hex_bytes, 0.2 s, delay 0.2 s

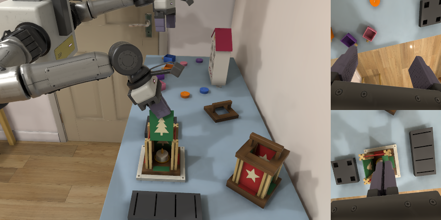R -2 380 567, 52 86 -2, -4 0 -100, 2. L 6 294 1062, 5 99 -14, -40 -10 -91, 94. Base. Camera 617, 1 55 83, 100 -1 0

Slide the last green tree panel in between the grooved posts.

7F3802819800800800FFF800800800800800800000800800800
